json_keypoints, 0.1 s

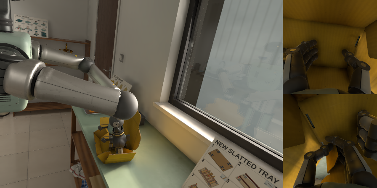R 546 -100 25, 24 -1 -97, 38 92 8, 0, tips 0 1 139, 23 -4 142, 0 15 150, -23 6 145. L 539 30 20, 0 -1 -100, 15 99 -1, 65, tips 0 42 145, 23 -43 147, 0 -40 147, -23 -41 146. Base. Camera 145 -817 669, 52 80 -31, 85 -50 15
{"right": {"points": [517.3, -98.3, 141.1, 542.5, -109.1, 23.9, 550.0, -90.7, 25.5], "thumb": [0.0, 1.0, 139.3], "index": [23.0, -3.6, 141.5], "middle": [0.0, 14.5, 149.7], "ring": [-23.0, 5.9, 145.4]}, "left": {"points": [538.6, 31.3, 140.2, 545.5, 72.1, 19.8, 532.5, -11.8, 20.6], "thumb": [0.0, 42.4, 145.0], "index": [23.0, -42.7, 146.6], "middle": [0.0, -40.3, 146.6], "ring": [-23.0, -41.2, 146.3]}, "base": [0.0, 0.0, 0.000]}

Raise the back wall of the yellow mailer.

{"right": {"points": [516.0, -105.5, 131.3, 538.7, -119.1, 13.9, 547.4, -101.1, 15.2], "thumb": [0.0, 11.4, 133.6], "index": [23.0, -3.9, 141.3], "middle": [0.0, -8.0, 140.9], "ring": [-23.0, -3.4, 141.0]}, "left": {"points": [538.2, 36.0, 121.8, 545.0, 77.8, 1.7, 532.8, -7.0, 2.0], "thumb": [0.0, 44.9, 145.3], "index": [23.0, -39.5, 146.8], "middle": [0.0, -38.4, 147.0], "ring": [-23.0, -40.7, 145.9]}, "base": [0.1, 0.0, 0.000]}
